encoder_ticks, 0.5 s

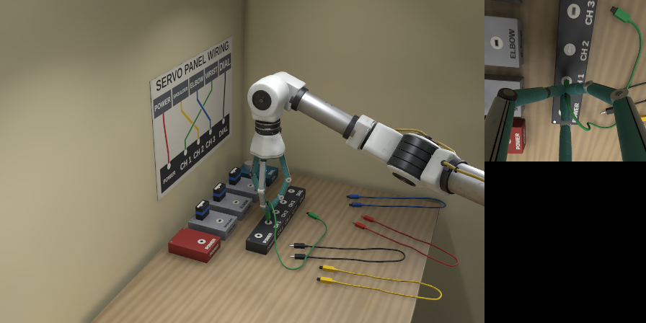R joints 94 48 -43 44 -124 112 23, 705 -506 838, -3 3 -100, -81 58 4, 1, tips 0 -6 199, 6 3 199, -6 4 199. Torso joints 170. Base. Camera 503 700 1587, 19 -87 -46, -97 -22 1
3116,2589,1556,2549,638,3323,2311,1,0,-6,199,6,3,199,-6,4,199,170,0,0,2048

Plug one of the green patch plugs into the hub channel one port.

3103,2595,1558,2562,645,3319,2318,0,0,2,196,-2,-2,196,2,-2,195,170,0,0,2048
